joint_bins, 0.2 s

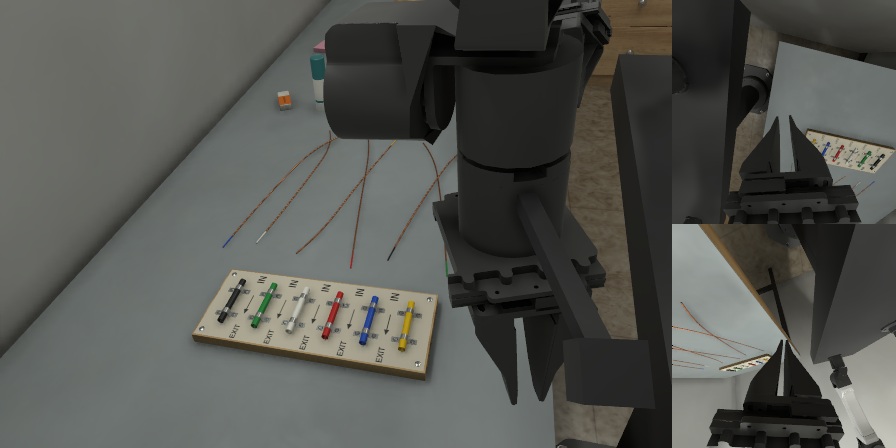R joints 15 -13 138 46 52 -50, 236 -170 897, -4 63 -77, -92 27 27, 4. L joints 7 -5 120 69 90 -61, 269 312 930, -7 1 -100, 92 38 -6, 14. Camera 290 520 1214, 32 -72 -61, -94 -33 -10

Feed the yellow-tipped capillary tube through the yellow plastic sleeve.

109 105 157 118 108 75 12 128 128 128 128 128 128 47
